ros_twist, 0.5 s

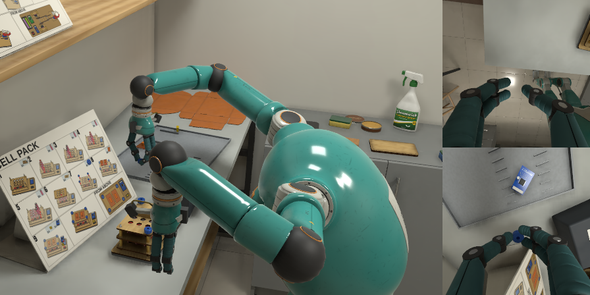R 536 -230 99, 2 0 -100, -85 52 -2, 10, tips 0 -14 145, 12 12 146, -12 15 147. L 361 392 171, 0 0 -100, -8 -100 0, 17, tips 0 18 145, 12 -17 146, -12 -17 147. Base. Camera 229 1321 858, 3 -91 -41, -100 -6 6

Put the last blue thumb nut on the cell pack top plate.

right_twist: {linear: {x: -0.076, y: 0.240, z: 0.058}, angular: {x: -0.01, y: 0.00, z: 1.00}}
right_gripper: {position: 0.000}
right_thumb: {thumb_x: 0.000, thumb_y: 0.000, thumb_z: 0.000}
right_index: {index_x: 0.000, index_y: 0.000, index_z: 0.000}
right_middle: {middle_x: 0.000, middle_y: 0.000, middle_z: 0.000}
left_twist: {linear: {x: 0.000, y: 0.000, z: 0.000}, angular: {x: 0.00, y: 0.00, z: 0.00}}
left_gripper: {position: 0.018}
left_thumb: {thumb_x: 0.000, thumb_y: 0.000, thumb_z: 0.000}
left_index: {index_x: 0.000, index_y: 0.000, index_z: 0.000}
left_middle: {middle_x: 0.000, middle_y: 0.000, middle_z: 0.000}
cmd_vel: {linear: {x: 0.000, y: 0.000}, angular: {z: 0.000}}
